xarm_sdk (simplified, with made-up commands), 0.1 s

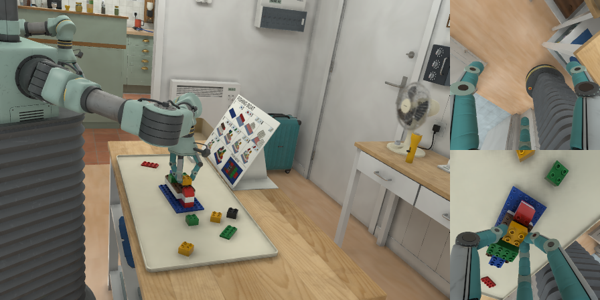R 357 -421 98, -1 -1 -100, -92 38 1, 17, tips 0 -40 146, 5 2 147, -5 2 147. L 416 407 230, 0 0 -100, 70 -71 0, 142, tips 0 82 147, 71 -41 147, -71 -41 147. Base. Camera -472 -1247 648, 73 58 -35, 65 -75 12
right.set_servo_cartesian([356.6, -420.8, 97.6, 179.5, -0.5, -112.6])
right.set_gripper_position(104)
right.move_thumb(0.0, -39.8, 146.0)
right.move_index(4.8, 1.7, 147.0)
right.move_middle(-5.0, 1.7, 147.0)
left.set_servo_cartesian([416.4, 407.4, 229.8, 179.9, 0.2, 44.8])
left.set_gripper_position(850)
left.move_thumb(0.0, 82.0, 146.6)
left.move_index(71.1, -41.0, 146.5)
left.move_middle(-71.1, -41.0, 146.5)
base.move(0.0, 0.0, 0.0)

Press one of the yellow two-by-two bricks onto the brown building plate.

right.set_servo_cartesian([357.9, -418.9, 87.7, 179.0, -0.8, -112.6])
right.set_gripper_position(208)
right.move_thumb(0.0, -15.2, 137.7)
right.move_index(-26.1, -15.0, 119.8)
right.move_middle(26.0, -15.0, 119.8)
left.set_servo_cartesian([416.4, 407.5, 229.8, 179.9, 0.3, 44.8])
